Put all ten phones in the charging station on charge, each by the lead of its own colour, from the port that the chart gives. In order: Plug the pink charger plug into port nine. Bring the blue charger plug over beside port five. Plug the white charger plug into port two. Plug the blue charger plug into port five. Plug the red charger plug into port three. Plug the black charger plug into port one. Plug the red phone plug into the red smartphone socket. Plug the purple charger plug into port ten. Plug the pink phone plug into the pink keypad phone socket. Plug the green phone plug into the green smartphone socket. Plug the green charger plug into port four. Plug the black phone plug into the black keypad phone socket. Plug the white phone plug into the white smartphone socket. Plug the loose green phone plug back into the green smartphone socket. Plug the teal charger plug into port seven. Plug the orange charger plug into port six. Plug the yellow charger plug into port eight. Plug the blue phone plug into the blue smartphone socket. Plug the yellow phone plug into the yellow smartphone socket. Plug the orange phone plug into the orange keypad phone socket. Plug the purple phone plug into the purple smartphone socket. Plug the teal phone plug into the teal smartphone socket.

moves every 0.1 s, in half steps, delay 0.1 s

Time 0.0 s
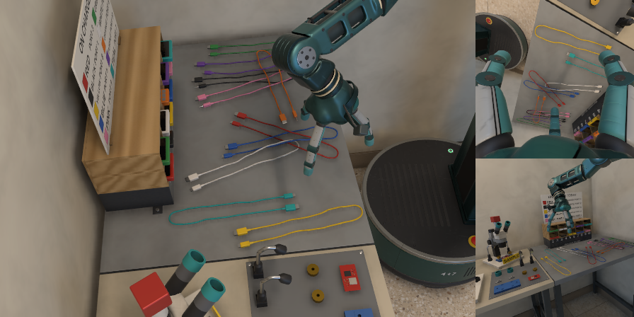C552 R534713422500600500400500503148t500416653i573542653m427542653e566635461

hold
Rt500506500i495497500m505497500
Rt500512500i490494500m510494500
Rt500511500i490494500m510494500
Rt500508500i491495500m509495500
Rt500506500i491495500m509495500
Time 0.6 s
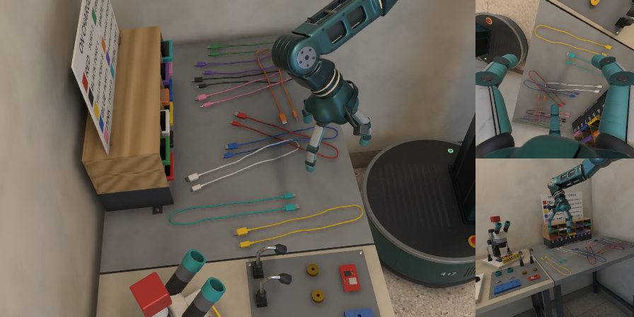C552 R534713422500600500400500502125t500429653i561535653m439535653e566635461

Rt500505500i491495500m509495500
Rt500506500i491495500m509495500
Rt500507500i491495500m509495500
Rt500508500i490494500m510494500
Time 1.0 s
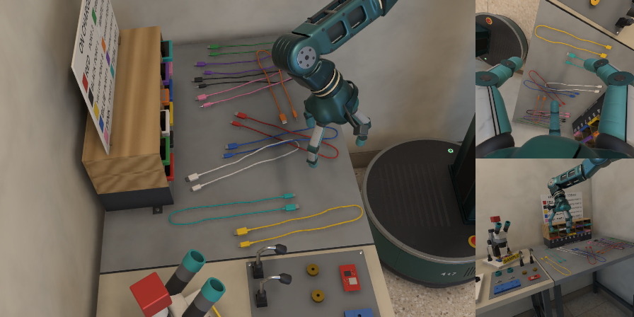C552 R534713422500600500400500502103t500437653i550529653m450529653e566635461

Rt500508500i490494500m510494500
Rt500508500i490494500m510494500
Rt500508500i490494500m510494500
Rt500508500i489494500m511494500
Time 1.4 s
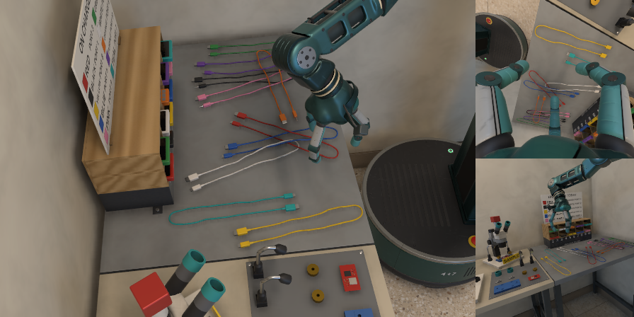C552 R534713422500600500400500502077t500447653i538522653m462522653e566635461

Rt500510500i489494500m511494500
Rt500512500i489493500m511493500
Rt500512500i489493500m511493500
Rt500513499i490494499m510494499
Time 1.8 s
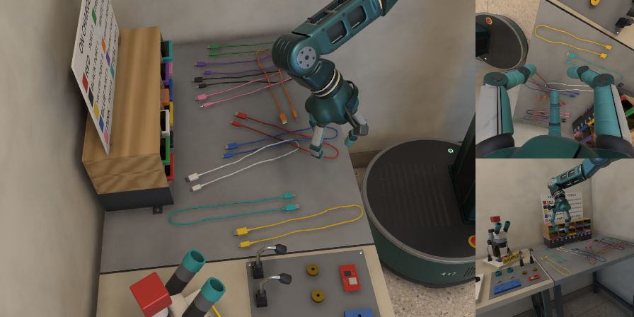C552 R534713422500600500400500502047t500461653i525514653m475514653e566635461

Rt500513499i494497499m506497499
Rt500513500i496498500m504498500
Rt500503500i498499500m502499500
Rt500502499i493496498m507496498
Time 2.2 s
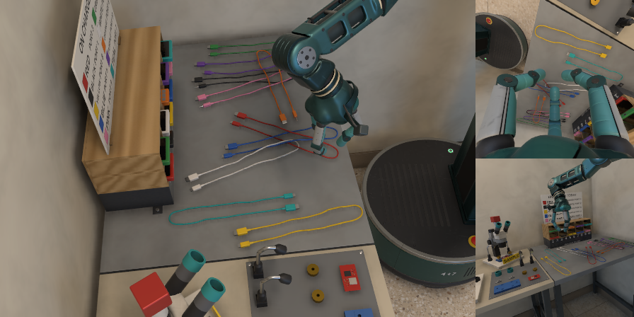C552 R534713422500600500400500502028t500475653i518511653m482511653e566635461

Rt500503500i499500500m501500500
Rt500503499i498499499m502499499
Rt500506498i495497497m505497497
Rt500503501i502501501m498501501
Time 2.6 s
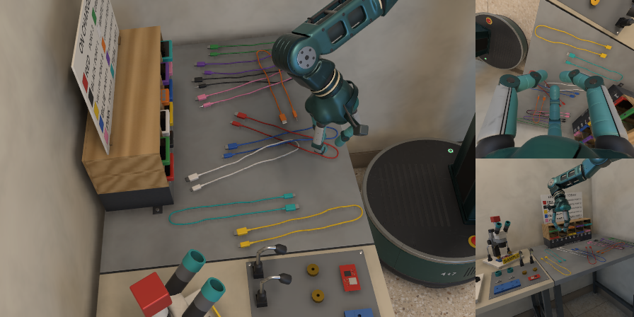C552 R534713422500600500400500502017t500479651i513508650m487508650e566635461

Rt500501500i499499500m501499500
Rt500504499i495497498m505497498
Rt500500501i503502501m497502501
Rt500499501
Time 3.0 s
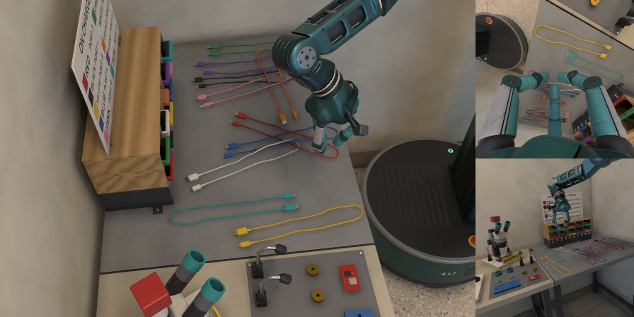C552 R534713422500600500400500502014t500482651i512507650m488507650e566635461

hold
hold
B500500506
B500500520
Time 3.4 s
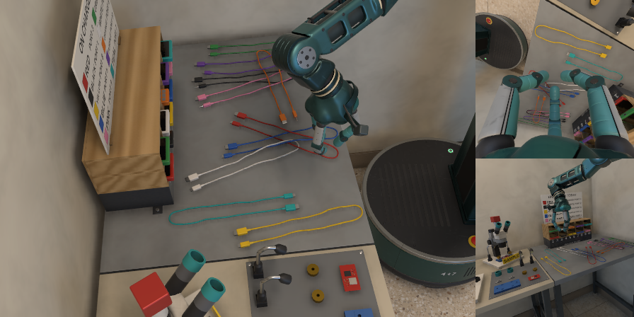C552 R534713422500600500400500502024t500480652i518510652m482510652e566635461

B500500539
R503500497 B500500554
R504500495 B500500562
B500500561
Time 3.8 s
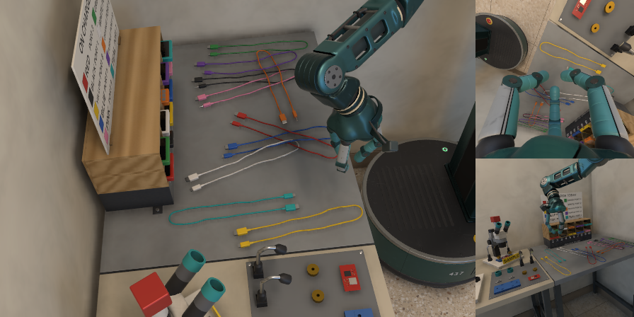C552 R548713406500600500401500488024t500480652i518510652m482510652e575635449

B500500553
B500500538
B500500519
R497500503 B506500504
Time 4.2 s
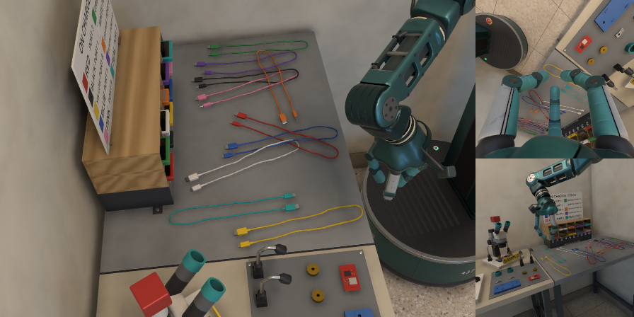C552 R562713394500600500403500476024t500480652i518510652m482510652e583636440

R497500503 B519500498
B535500498
B547500499
B555500499
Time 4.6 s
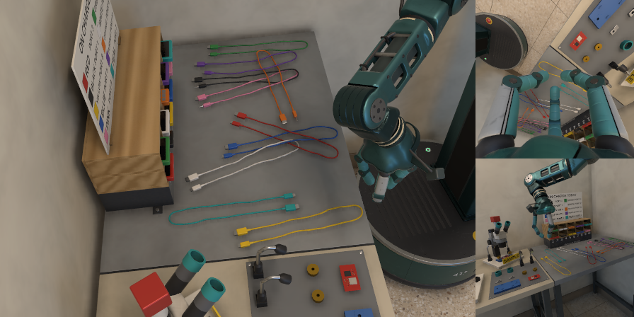C552 R550713392499600500403500477024t500480652i518510652m482510652e570635437

B559500499
B557500499
B550500499
B539500500
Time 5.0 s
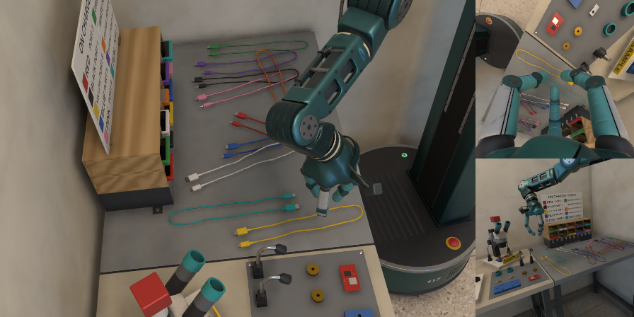C552 R525714386500600500403500477024t500480652i518510652m482510652e547635432

B524500500
B509500499
R508496502 B501500492
B499500481
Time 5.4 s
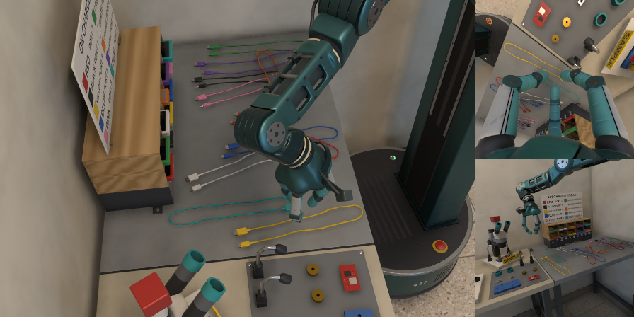C552 R518713386500600500402500478024t500480652i518510652m482510652e540636431

R501498502 B499500468
R493502502 B500500457
R491502502 B500500447
B500500438
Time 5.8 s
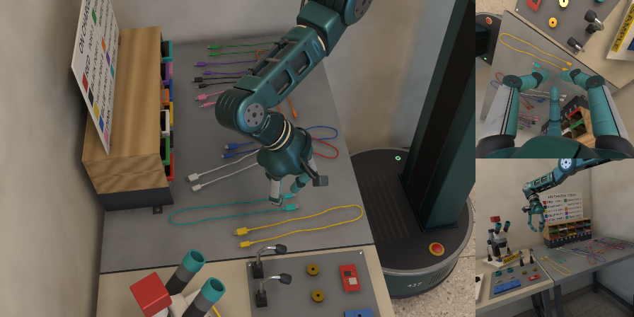C552 R505714397500600500401500489024t500480652i518510652m482510652e532636440

R501498502 B500500431
R503498503 B500500425
B500500422
B500500420
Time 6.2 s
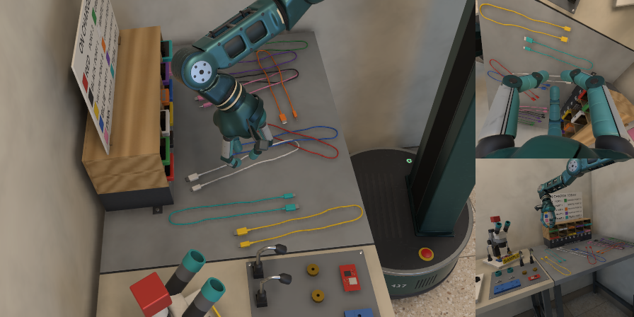C552 R486713423500600500401500511024t500480652i518510652m482510652e521636459

B500500421
B500500423
B500500427
B500500433
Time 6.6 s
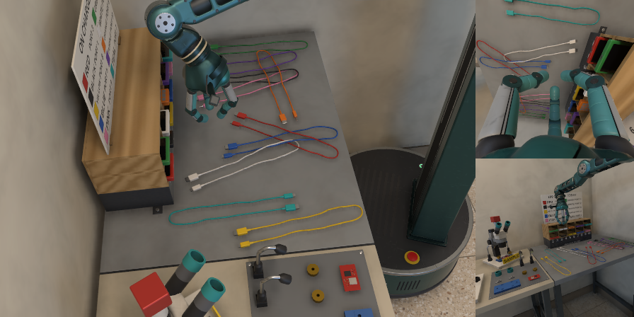C552 R471713454500600500406500533024t500480652i518510652m482510652e513636481

B500500441
B500500451
B500500461
R501500498 B500500472
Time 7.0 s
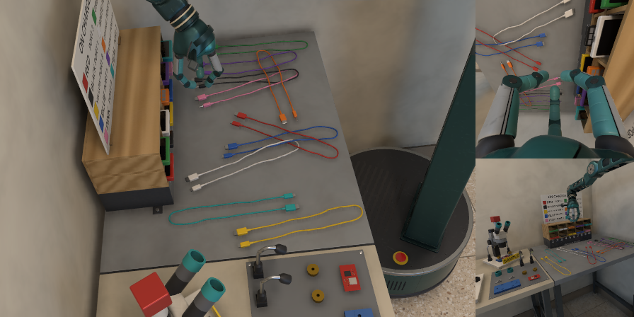C552 R465714478500600500412500548024t500480652i518510652m482510652e511636496

R501498496 B500500484
R501498496
R501500496
hold
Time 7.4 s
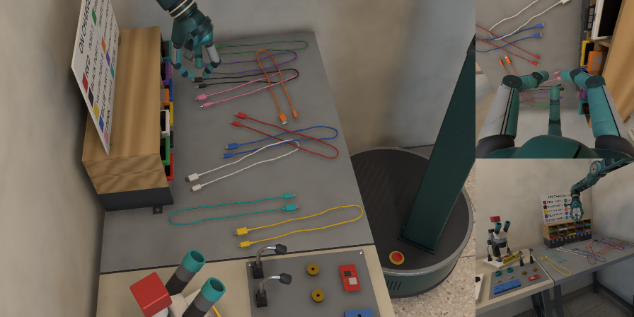C552 R464713480500600500413500549024t500480652i518510652m482510652e511635499

hold
hold
hold
R500500500
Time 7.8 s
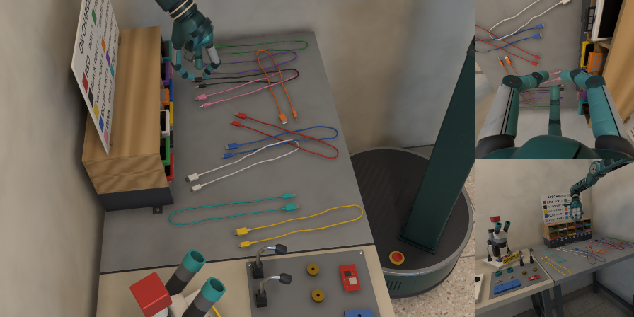C552 R464713479500600500413500549024t500480652i518510652m482510652e511635498

R501504498500502500500
R501514496500506500500
R502524492502510501500
R501534488502512499500
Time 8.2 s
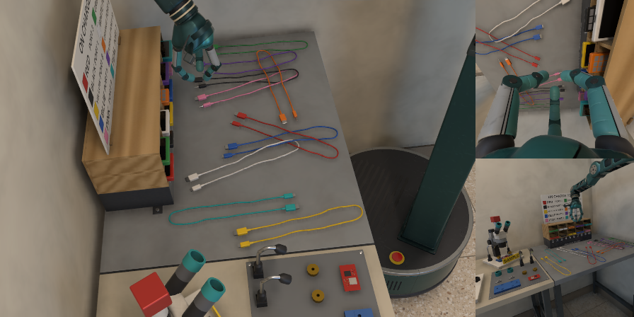C552 R465716479500600501415500553024t500480652i518510652m482510652e511637498

R504542485502516499500
R511552484502520499500e516570494
R516556482502524499500e520574495
R524564480501526496500e530586496
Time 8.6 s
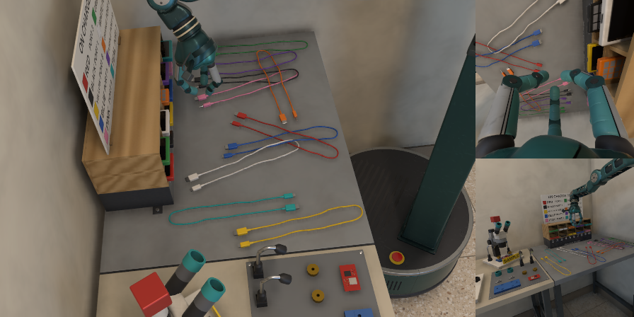C552 R467728475502600503425500566024t500480652i518510652m482510652e515652497

R534564476501528496500e536592498
R542564477502530494500e546594498
R553562475500530494500
R563562476498530491500
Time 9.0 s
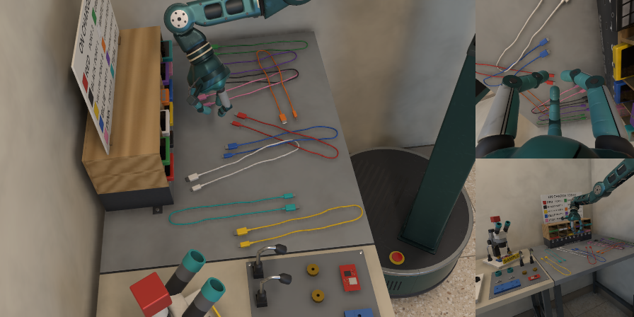C552 R476740470507600503439502579024t500480652i518510652m482510652e524672497

R572556479499530489500
R578548481499528489500
R583540480497526489500
R586532483496526486500
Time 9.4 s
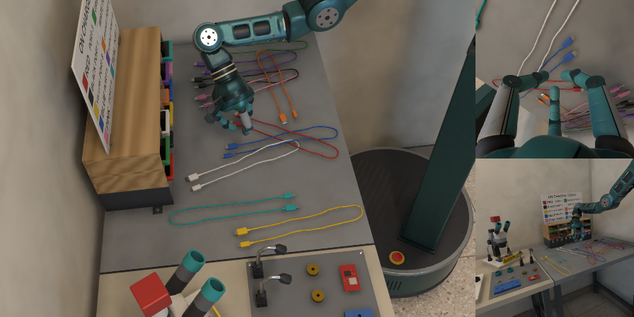C552 R494751465516599499459508591024t500480652i518510652m482510652e540690498

R585526487496524486500
R582520488497520487500
R576512490497518487500
R567508492497514489500
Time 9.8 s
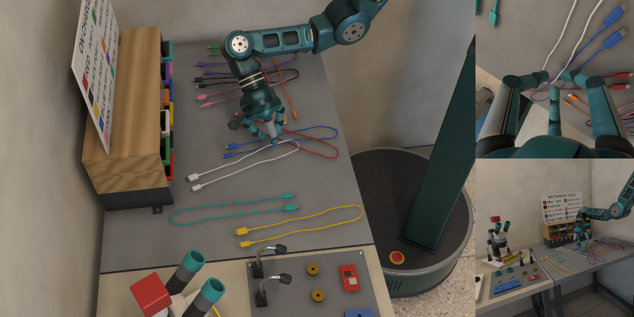C552 R510755463524597494473512596024t500480652i518510652m482510652e555700501

R554504494496512491500
R543502495498508491500
R530500498500506494500
R515500498
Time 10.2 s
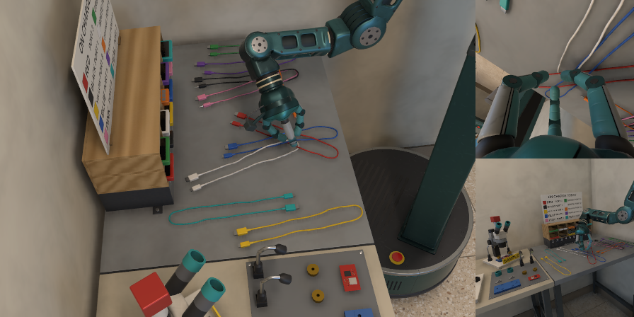C552 R520755462529595491480515597024t500480652i518510652m482510652e563704503

R504500499
hold
hold
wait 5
R501514502498500499500
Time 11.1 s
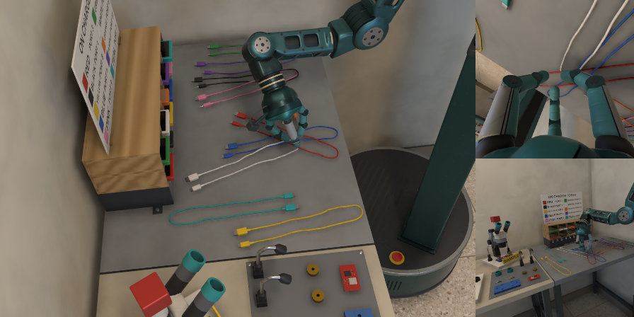C552 R520755461529595491481515597024t500480652i518510652m482510652e563705503

R501530502
R501538504
R499534504
R499528502
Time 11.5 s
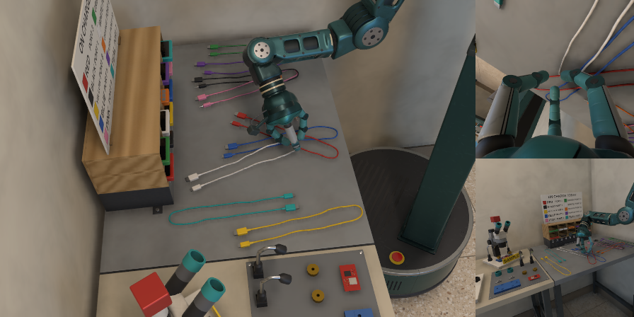C552 R520761462530595490481516597024t500480652i518510652m482510652e563705503

R502520501
R514512502
R528504504
R538500505
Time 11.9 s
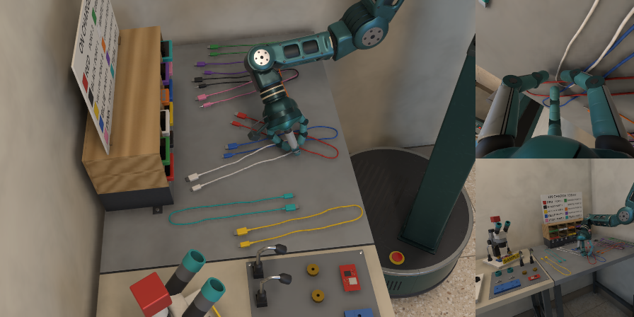C552 R522765462529595490481516597024t500480652i518510652m482510652e566706504

R538498505
R536500504
R536500504
R536500506
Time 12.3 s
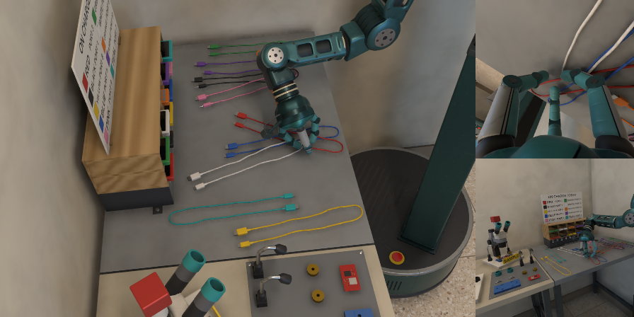C552 R531765463529595490481516597024t500480652i518510653m482510652e573708506

R536500506
R536502504
R538502505i499500500
R536500504
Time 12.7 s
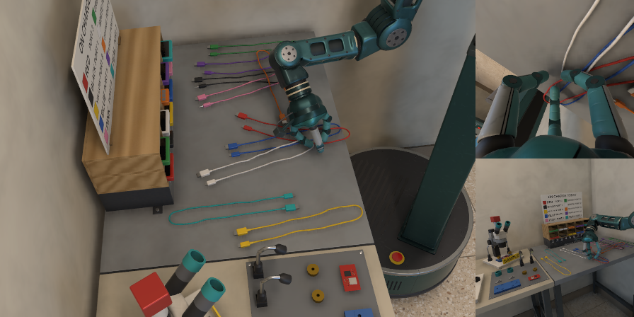C552 R538765464529595490481516597024t500480652i518510653m482510652e581710508

R532500505
R514498502
R496494499
R486482498
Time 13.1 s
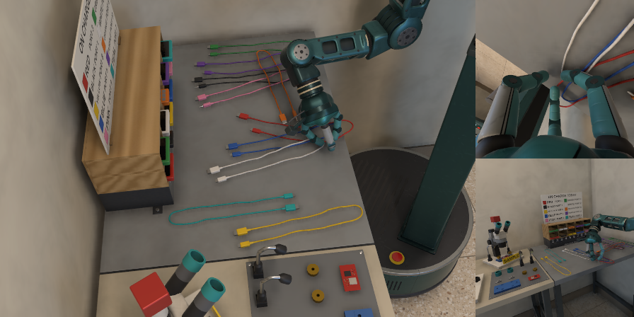C552 R542764465529595490481516597024t500480652i517510653m482510652e584711509

R488468499
R492448500
R498438499
R500456500
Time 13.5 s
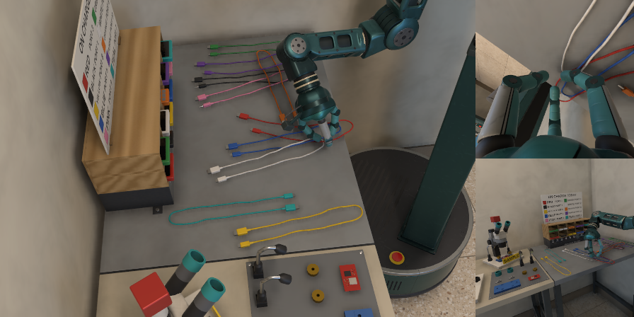C552 R540756465529595490481516597024t500480652i517510653m482510652e582710508

R500484500
hold
hold
R494500529502510501500
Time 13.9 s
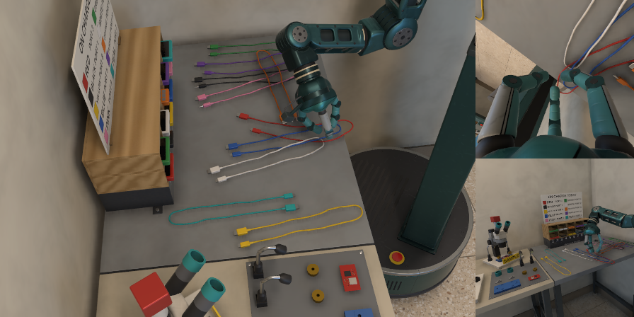C552 R540752465529595490481516597024t500480652i517510653m482510652e582710508

R489500561508522502500
R485500583516540502500
R483500589522554502500
R481502588527560501500
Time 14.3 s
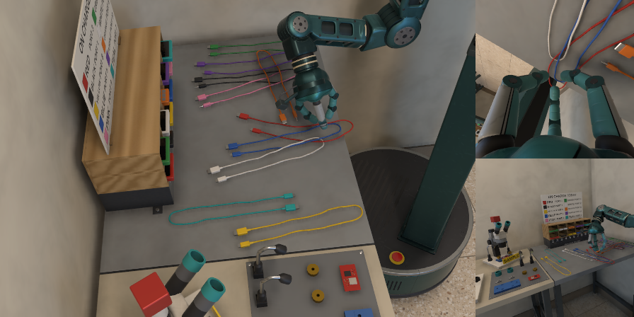C552 R537752478526596492502508600024t500480652i517510653m482510652e587711511

R482502584529562502500
R483500582529564500500
R483500581527564499500
R482500580527564499500
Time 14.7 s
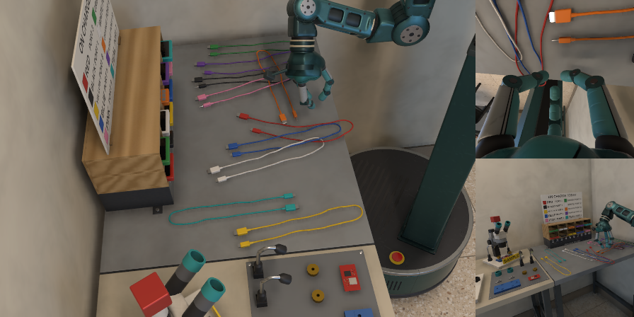C552 R533752498524597499551488585024t500480652i517510653m482510652e592711512

R483502581525564499500
R483500582525566499500
R480502586523566500500
R479502590521564500500
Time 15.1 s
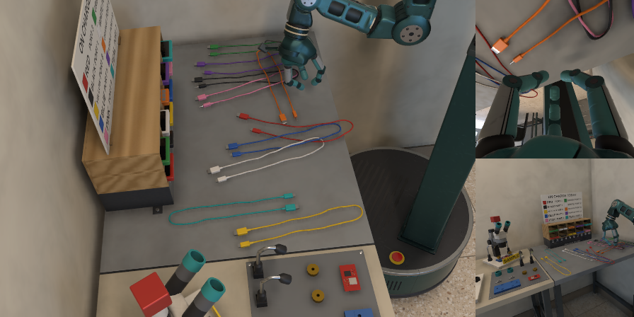C552 R530752513526597503580476555024t500480652i517510653m482510652e592711513

R480506592519560499500
R482516578516548496500
R486524558510534494500
R491518531
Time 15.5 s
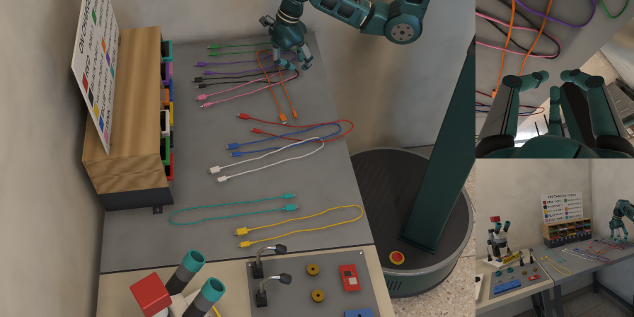C552 R527755530530595503594470517024t500480652i517510653m482510652e587711515

R497506512504504499500
R500500500502500501500
hold
R500500500
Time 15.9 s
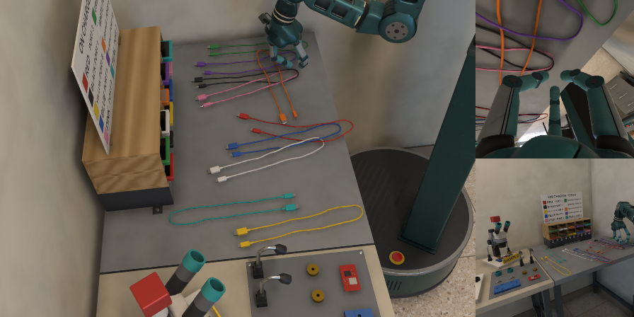C552 R526756533531595503594469512024t500480652i517510653m482510652e586711515

hold
hold
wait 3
R500512500
R499526502502500501500
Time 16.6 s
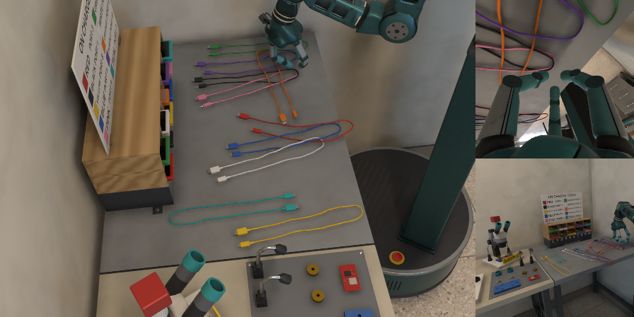C552 R526757533530595503594469512024t500480652i517510653m482510652e587711515

R499532502
R500530500
R500526500
R502520501
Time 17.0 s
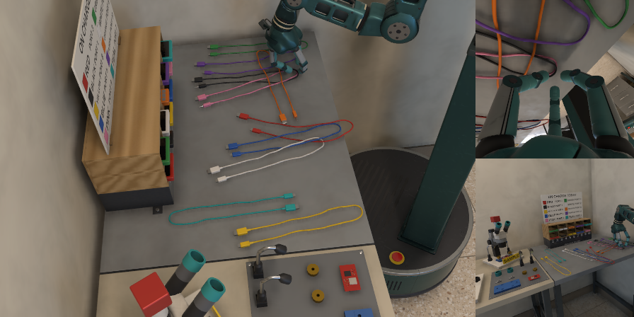C552 R526763533531595504594469512024t500480652i517510653m482510652e588711515

R514512502
R528504504
R536500504
R538500505
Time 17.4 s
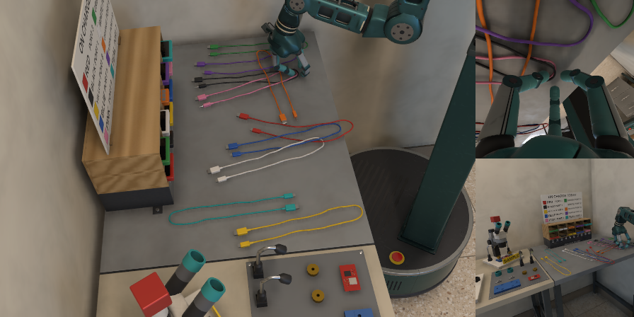C552 R530765534530595504595470512024t500480652i517510653m482510652e592711513

R538500505
R536500506
R536502506t500500501
R536502504501500498500
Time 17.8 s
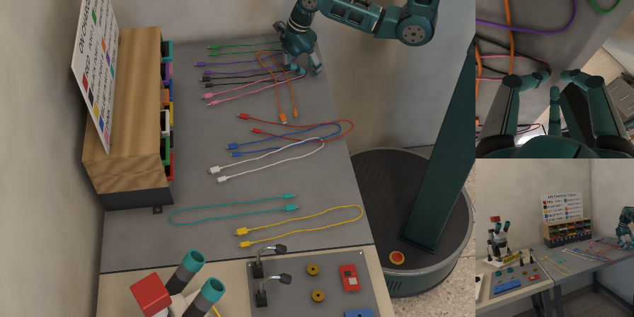C552 R537765535530595504595470512024t500480652i517510653m482510652e599711511

R536500504
R538502505t500499500
R538502505
R534502503
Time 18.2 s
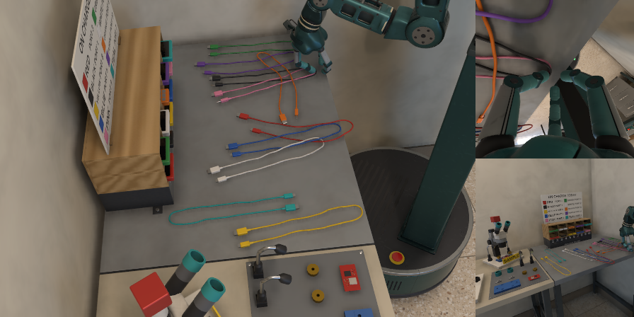C552 R545765536530595504595470512023t500480653i517510653m482510652e604711508

R516500502
R496496501
R486482498
R486468498
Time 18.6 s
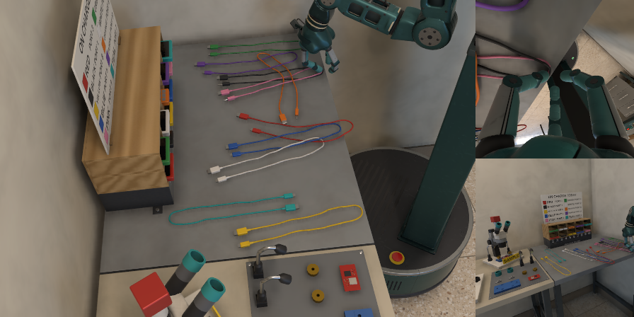C552 R547764536531595504594469512024t500479653i517510653m482510652e605711508

R492462500
R498464499
R500476500
hold
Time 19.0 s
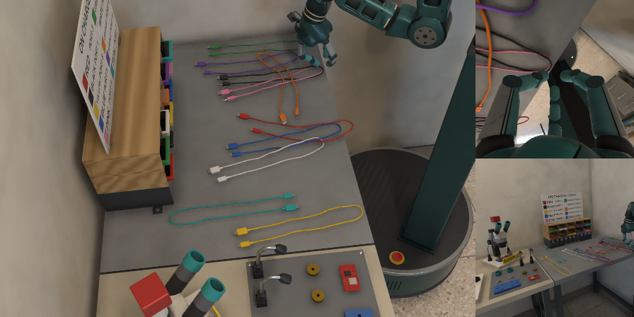C552 R546756536530595504594469512024t500479653i517510653m482510652e603711509

hold
hold
hold
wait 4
R469494491501496504500t500505500i496497500m504498500
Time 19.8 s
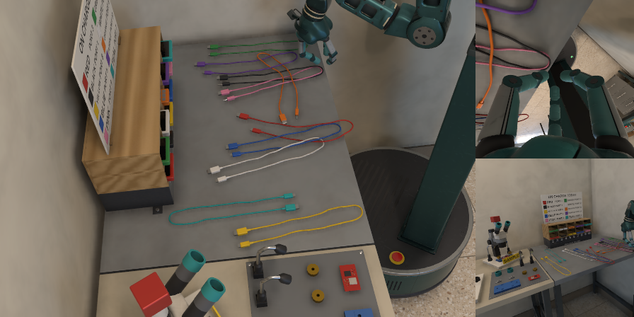C552 R546756536531595504594469512024t500479653i517510653m482510652e603711509

R438488483502492509500
R414484474502488515500t500505500i495497500m505497500
R402482470500486521500t500505500i495497500m505497500
R396480471499486525500t500505500i495497500m505497500
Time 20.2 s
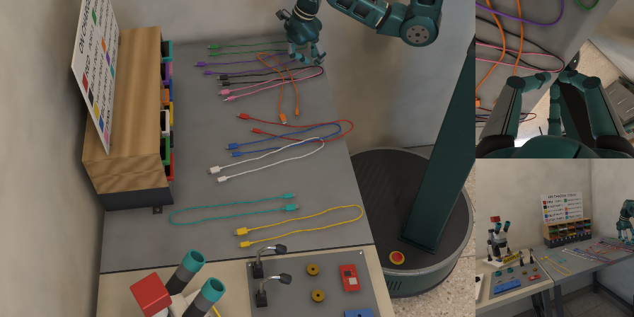C552 R529753531521598508596478519012t500486653i512507653m487507653e595711512

R396480471497490526500t500502499i497498499m503498499
R396478471494492527500t500506497i493496496m507496496
R394478470493494525500t500501500i499500500m501499500
R394480470493496523500
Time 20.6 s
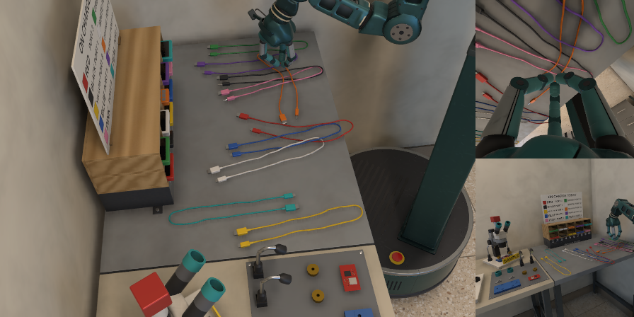C552 R509749526504600506597494525001t500491651i507504651m492504651e584711515

R394482470492498521500
R396484471491498518500
R402486472492496512500
R419498477495496505500
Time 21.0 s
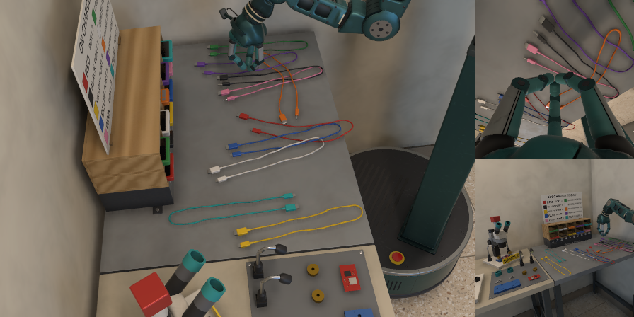C552 R486746519491600500596508527004t500489652i509505653m491505653e569707516

R438510485496498501500
R467512493
R490504497
hold
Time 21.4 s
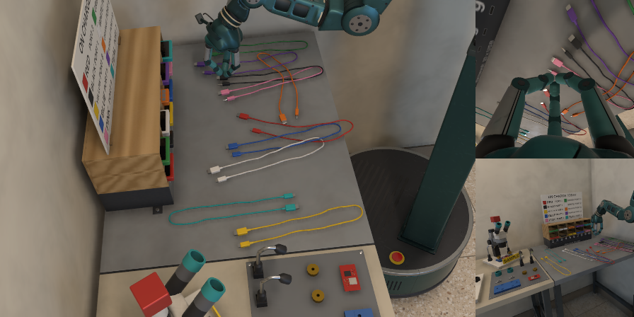C552 R475747516491600498595509528004t500489652i509505653m491505653e562705516

R502498501500500500500
hold
hold
hold
